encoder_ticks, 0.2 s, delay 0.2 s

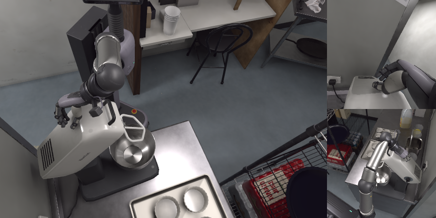R joints 166 7 -59 52 140 101 -74, 212 -538 1425, 4 -47 -88, -98 -20 6, 12, tips 13 27 105, 18 51 105, 3 52 105, -10 52 102. Torso joints 785. Camera 508 -707 2035, -11 49 -87, 91 40 12
3940,2127,1375,2640,3641,3201,1205,12,13,27,105,18,51,105,3,52,105,-10,52,102,785

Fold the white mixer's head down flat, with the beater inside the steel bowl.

3875,2045,1412,2725,3709,3221,1312,13,12,26,104,18,52,105,3,52,105,-11,52,102,784
